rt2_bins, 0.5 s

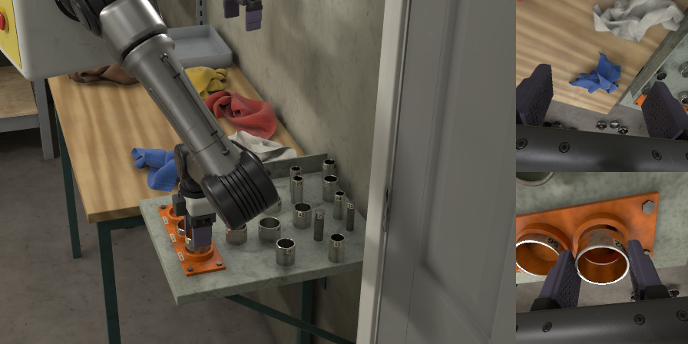R 212 -183 60, 0 0 -100, -20 -98 0, 50. L 563 239 329, 0 0 -100, 0 -100 0, 94. Camera -450 -1513 1057, 45 74 -50, 86 -51 1

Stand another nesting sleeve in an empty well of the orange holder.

0 128 128 114 128 128 128 147 128 128 128 128 128 128 0
